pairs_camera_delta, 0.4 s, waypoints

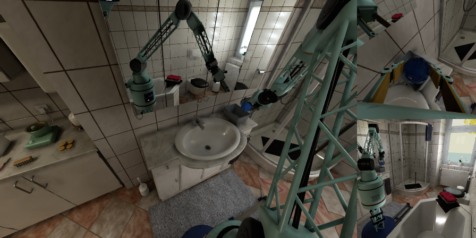R 600 -115 1057, 7 11 99, 80 59 -12, 88. Base. Camera 1082, 0 -76 -65

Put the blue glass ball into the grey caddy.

position x=+0 y=+0 z=-1 rotation rx=+0.1 ry=-0.4 rz=+0.1 grip=-9 | base forward=-1 left=+2 turn_left=+1.4
